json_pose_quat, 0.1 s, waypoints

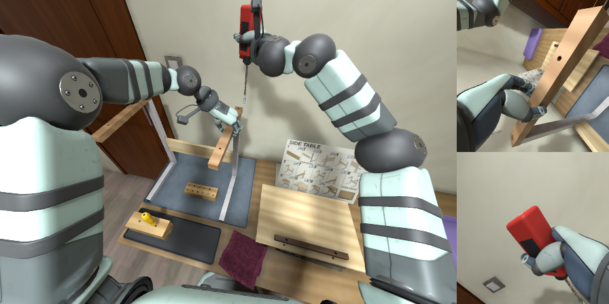R 681 30 716, 59 80 -10, 80 -59 2, 6, tips 16 28 100, 17 50 102, 3 43 101, -10 50 101. L 532 46 483, 28 -6 -96, 20 98 0, 25, tips 13 -21 104, 20 -59 106, 6 -59 105, -8 -36 47. Base. Head 6 48. Camera 135 8 822, 67 6 -74, 10 -100 0
{"right": {"position": [0.681, 0.030, 0.716], "rotation": [0.295, -0.657, -0.341, -0.605], "gripper": 0.006, "thumb": [0.016, 0.028, 0.100], "index": [0.017, 0.050, 0.102], "middle": [0.003, 0.043, 0.101], "ring": [-0.010, 0.050, 0.101]}, "left": {"position": [0.532, 0.046, 0.483], "rotation": [0.145, 0.100, 0.984, -0.014], "gripper": 0.025, "thumb": [0.013, -0.021, 0.104], "index": [0.020, -0.059, 0.106], "middle": [0.006, -0.059, 0.105], "ring": [-0.008, -0.036, 0.047]}, "base": [0.000, 0.000, 0.000], "head": [0.097, 0.835]}

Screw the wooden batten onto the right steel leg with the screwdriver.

{"right": {"position": [0.683, 0.048, 0.703], "rotation": [0.291, -0.658, -0.338, -0.607], "gripper": 0.000, "thumb": [0.020, 0.062, 0.082], "index": [0.017, 0.028, 0.092], "middle": [0.004, 0.038, 0.098], "ring": [-0.009, 0.045, 0.100]}, "left": {"position": [0.532, 0.046, 0.484], "rotation": [0.143, 0.106, 0.984, -0.016], "gripper": 0.011, "thumb": [0.013, -0.033, 0.101], "index": [0.019, -0.054, 0.104], "middle": [0.005, -0.053, 0.103]}, "base": [0.000, 0.000, 0.001]}
